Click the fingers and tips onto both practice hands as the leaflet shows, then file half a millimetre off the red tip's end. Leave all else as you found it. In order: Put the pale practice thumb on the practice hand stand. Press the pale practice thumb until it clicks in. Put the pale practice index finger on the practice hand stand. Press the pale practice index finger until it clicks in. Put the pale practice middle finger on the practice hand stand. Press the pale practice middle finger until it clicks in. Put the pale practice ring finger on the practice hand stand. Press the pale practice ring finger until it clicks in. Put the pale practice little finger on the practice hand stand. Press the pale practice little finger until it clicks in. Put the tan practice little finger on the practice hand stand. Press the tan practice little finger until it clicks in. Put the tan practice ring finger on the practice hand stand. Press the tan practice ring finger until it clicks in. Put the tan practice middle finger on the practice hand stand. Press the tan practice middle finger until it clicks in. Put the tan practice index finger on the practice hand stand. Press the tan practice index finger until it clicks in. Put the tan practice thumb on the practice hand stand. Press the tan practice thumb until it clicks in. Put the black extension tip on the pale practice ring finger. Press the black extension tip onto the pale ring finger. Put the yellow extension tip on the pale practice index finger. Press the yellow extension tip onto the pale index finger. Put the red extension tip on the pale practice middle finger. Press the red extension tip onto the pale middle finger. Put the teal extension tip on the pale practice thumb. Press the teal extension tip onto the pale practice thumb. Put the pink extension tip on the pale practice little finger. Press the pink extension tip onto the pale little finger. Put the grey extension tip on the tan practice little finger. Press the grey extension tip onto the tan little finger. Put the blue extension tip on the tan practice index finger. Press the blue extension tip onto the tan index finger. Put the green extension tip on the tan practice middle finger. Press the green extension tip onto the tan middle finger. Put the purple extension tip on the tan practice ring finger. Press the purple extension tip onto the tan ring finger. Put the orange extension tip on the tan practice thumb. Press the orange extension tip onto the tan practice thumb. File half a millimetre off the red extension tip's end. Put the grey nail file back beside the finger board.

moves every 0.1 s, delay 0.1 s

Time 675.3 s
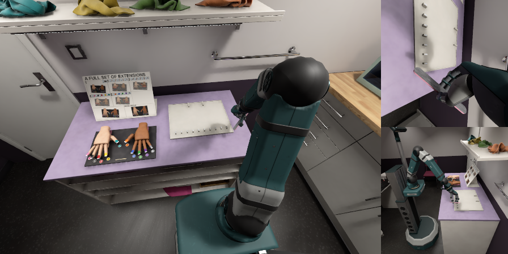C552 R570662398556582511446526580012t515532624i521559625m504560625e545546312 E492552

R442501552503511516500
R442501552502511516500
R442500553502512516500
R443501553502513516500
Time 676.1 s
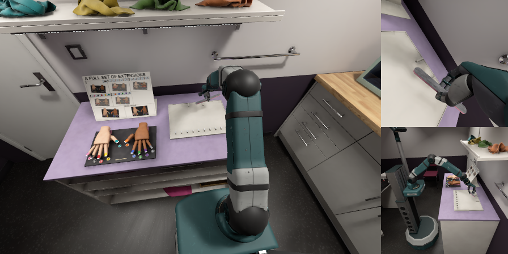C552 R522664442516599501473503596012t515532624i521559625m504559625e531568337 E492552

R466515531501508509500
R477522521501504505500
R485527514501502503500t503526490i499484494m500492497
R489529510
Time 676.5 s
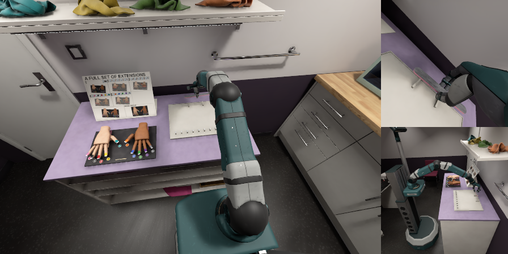C552 R507670455502600500484501599012t515532624i521559625m504559625e525584346 E492552

R491529508500500501500
R492527507
R494521506501500501500
R496513504
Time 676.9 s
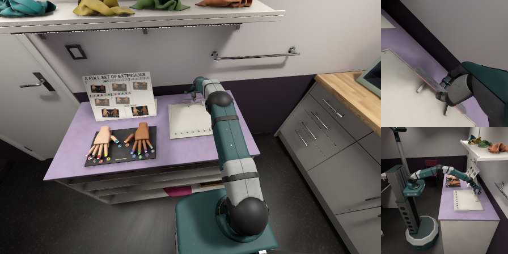C552 R503682459500600499485501599012t515533624i521560625m503560625e523596351 E492552

R498505502
hold
R500500500
hold
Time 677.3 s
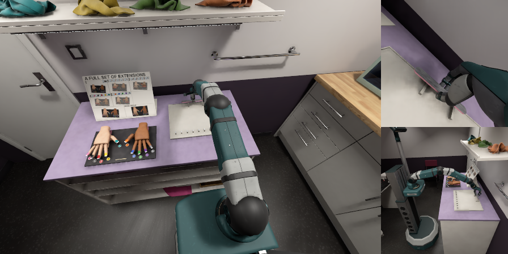C552 R501685460500600500485500599012t515533624i521560625m503560625e522599352 E492552

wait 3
R504501500
R507504500500501500500
R510507499
R511510499500501500500
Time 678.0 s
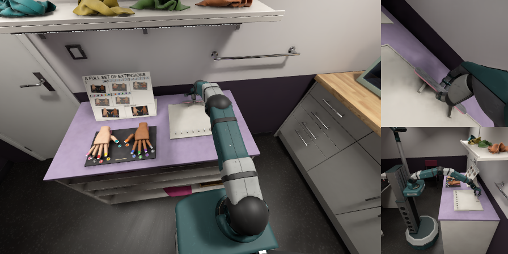C552 R503687460500600500486500599012t515533624i520560625m503560625e523599352 E492552

R509511500500501500500
R505511500
R502508500
R501505500
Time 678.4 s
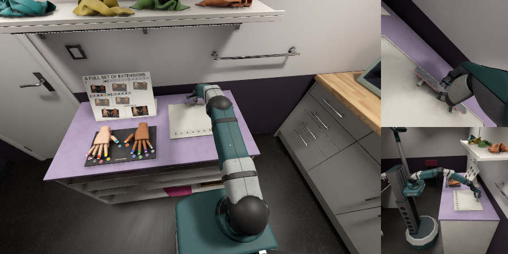C552 R506692460500600500487500599012t515533624i520560625m503560625e524602352 E492552

hold
Rt502525490i500483493m501491496
hold
hold
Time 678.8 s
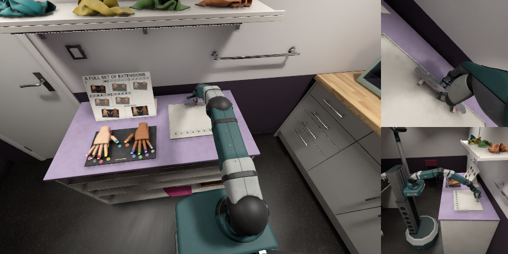C552 R507692460500600500487500599012t515533624i522559625m503560625e524602353 E492552

Rt501513496i499492497m500495498
Rt501500500i499500500m499500500
Rt500498500i499503500m500502500
Rt500497500i499504500m500504500
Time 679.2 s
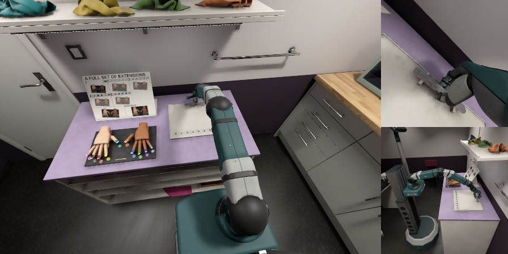C552 R507692460500600500487500599017t515530624i522561625m503562626e524602353 E492552

Rt500492500i499510500m500511500
Rt500490500i500512500m501512500
Rt500493500i500508500m501507500
Rt500498500i500502500
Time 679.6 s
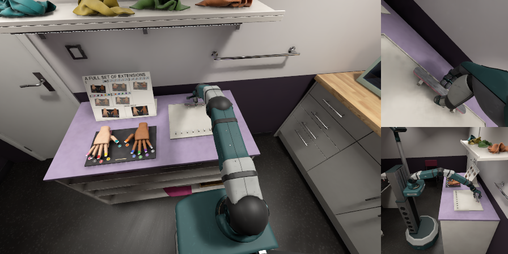C552 R507692460500600500487500599037t515521624i521573625m504573626e524602353 E492552

hold
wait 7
R500496500t500489500i500512500m500511500
R500490499t500488500
R501480496
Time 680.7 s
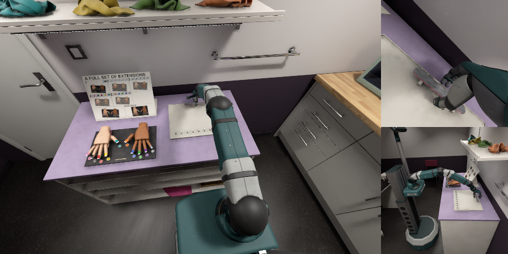C552 R507691460500600500487500599048t515516624i521578626m504579626e524602352 E492552

R501471492
R502462487
R503458480
R505460472
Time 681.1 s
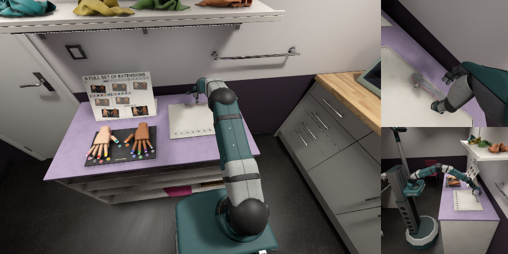C552 R507677456500600501487499599060t515509624i521584625m504584626e525590349 E492552

R506465465499500500500
R506472460
R506477460
R505484469
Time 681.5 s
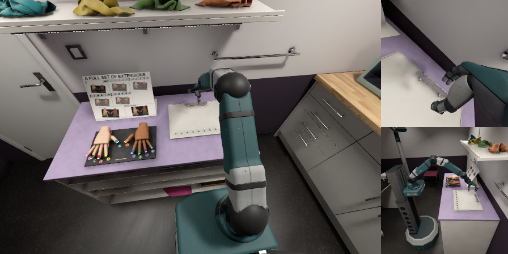C552 R509663441500600501487499599060t515509624i521584625m504584626e526569338 E492552

R503490479
R501496490
hold
hold
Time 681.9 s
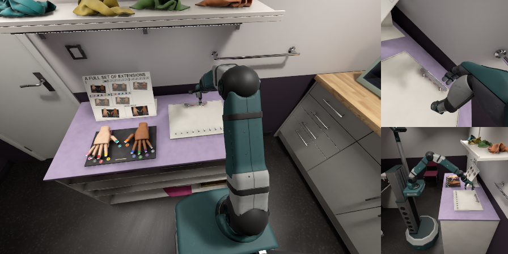C552 R511660433500600500487500599060t515509624i521584625m504584626e527560331 E492552

hold
hold
hold
hold
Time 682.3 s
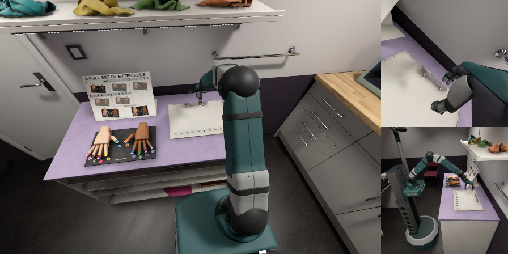C552 R511660433500600500487500599060t515509624i521584625m504584626e527560331 E492552

hold
hold
hold
hold
